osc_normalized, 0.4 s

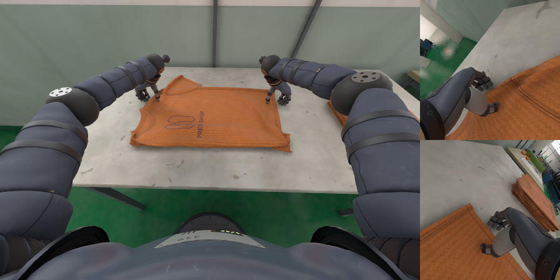R 701 -329 16, 0 3 -100, 18 -98 -3, 49, tips 15 15 124, 21 79 125, 4 79 125, -13 80 122, -28 82 109. L 716 299 22, -1 -3 -100, -36 -93 3, 43, tips 15 -18 124, 21 -76 125, 4 -76 125, -13 -76 121, -28 -78 109. Base. Head 0 55. Camera 122 0 492, 57 0 -82, 0 -100 0

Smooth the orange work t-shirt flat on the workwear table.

[0.001, -0.004, -0.003, -0.004, -0.005, -0.003, -0.02, 0.000, 0.000, 0.000, 0.000, 0.000, 0.000, 0.000, 0.000, 0.000, 0.000, 0.000, 0.000, 0.000, 0.000, 0.000, 0.002, 0.003, -0.015, 0.000, 0.000, 0.000, 0.10, 0.000, 0.000, 0.000, 0.000, 0.000, 0.000, 0.000, 0.000, 0.000, 0.000, 0.000, 0.000, 0.000, 0.000, 0.000, 0.000, 0.000, 0.000, 0.000, 0.000]
